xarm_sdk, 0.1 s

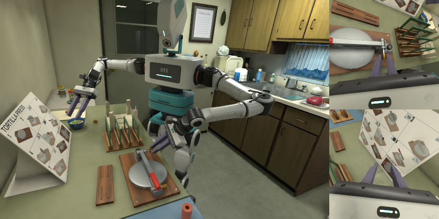R 515 -326 994, 69 14 -71, 20 -98 0, 49. L 436 138 922, 14 -64 -75, -51 -70 50, 17. Base. Camera 1017 520 1398, -80 -46 -37, -52 85 5
right.set_servo_cartesian([515.3, -326.2, 993.8, 179.9, -44.8, 11.4])
right.set_gripper_position(327)
left.set_servo_cartesian([435.7, 138.2, 922.4, 146.4, -25.2, -20.4])
left.set_gripper_position(111)
base.move(0.0, 0.0, 0.0)

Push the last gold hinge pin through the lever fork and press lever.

right.set_servo_cartesian([515.9, -326.5, 993.4, 179.9, -44.8, 11.4])
left.set_servo_cartesian([442.5, 134.9, 923.4, 146.4, -25.6, -20.1])
left.set_gripper_position(3)
base.move(0.1, -0.1, 0.0)
